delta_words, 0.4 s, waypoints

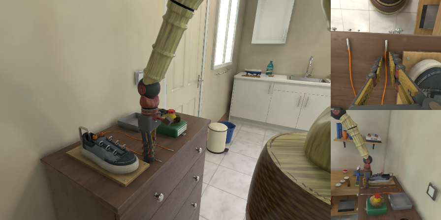R -55 418 635, 1 100 -1, -46 0 -89, 18. Base. Camera 440, 0 33 94, 100 -1 0

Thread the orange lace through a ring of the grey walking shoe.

R down 6 tipaway 0 B500500500
